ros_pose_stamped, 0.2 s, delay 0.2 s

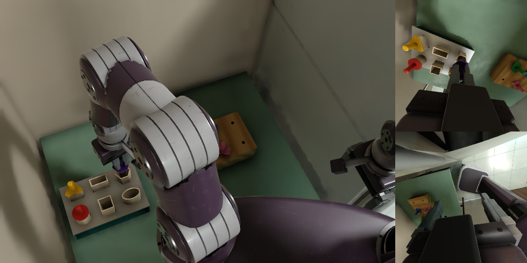R 229 -147 314, 0 0 -100, -91 -42 0, 94. L 306 384 155, 0 -1 -100, 63 -78 0, 12. Base. Camera -141 208 1175, 48 -1 -88, 7 -100 5
right_pose: {position: {x: 0.2289, y: -0.1469, z: 0.3136}, orientation: {x: -0.842, y: 0.539, z: -0.001, w: 0.001}}
right_gripper: {position: 0.0940}
left_pose: {position: {x: 0.3065, y: 0.3839, z: 0.1547}, orientation: {x: 0.943, y: 0.332, z: -0.003, w: 0.002}}
left_gripper: {position: 0.0122}
base: {forward: 0.0000, left: 0.0000, turn_left: 0.000}

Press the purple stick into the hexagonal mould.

right_pose: {position: {x: 0.2287, y: -0.1473, z: 0.3136}, orientation: {x: -0.842, y: 0.539, z: 0.000, w: 0.001}}
left_pose: {position: {x: 0.3077, y: 0.3848, z: 0.1269}, orientation: {x: 0.943, y: 0.332, z: 0.000, w: 0.001}}
left_gripper: {position: 0.0002}
base: {forward: 0.0000, left: -0.0001, turn_left: -0.001}
